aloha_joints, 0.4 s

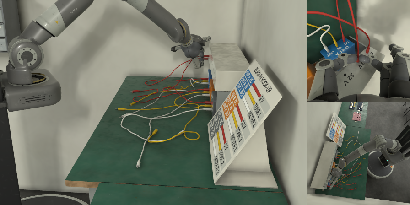R joints 4 43 -1 84 77 28 -128, 891 44 146, 73 34 -59, 37 53 76, 3, tips 0 -16 159, 30 95 177, 0 10 161, -30 107 171. Torso joints 677. Base. Camera -121 -1391 560, 43 83 -35, 89 -46 0
[0.068, 0.759, -0.018, 1.464, 1.348, 0.487, -2.226, 0.02, 0.000, -0.016, 0.159, 0.030, 0.095, 0.177, 0.000, 0.010, 0.161, -0.030, 0.107, 0.171, 0.677, 0.000, 0.000, 0.000]

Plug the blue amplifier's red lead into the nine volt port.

[0.069, 0.765, -0.022, 1.453, 1.341, 0.491, -2.219, 0.00, 0.000, 0.002, 0.146, 0.030, 0.095, 0.177, 0.000, -0.016, 0.142, -0.030, 0.108, 0.171, 0.677, 0.000, 0.000, 0.000]
